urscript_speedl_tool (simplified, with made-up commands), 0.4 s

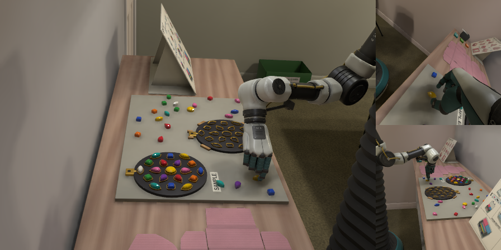R 241 669 954, 0 100 0, 11 0 -99, 16, tips 15 25 124, 15 70 125, 6 44 74, -10 41 66, -22 39 60. Base. Camera 1510, 3 49 87, 100 -6 0

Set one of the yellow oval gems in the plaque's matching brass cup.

speedl(in_tool([0.002, 0.000, 0.010, 0.00, 0.00, -0.02]), a=5)
rq_move(211)
set_thumb([0.000, 0.000, 0.000])
set_index([0.000, 0.000, 0.000])
set_middle([0.000, 0.000, 0.000])
set_ring([0.000, 0.000, 0.000])
set_little([0.000, 0.000, 0.000])
set_base([0.000, 0.000, 0.000])
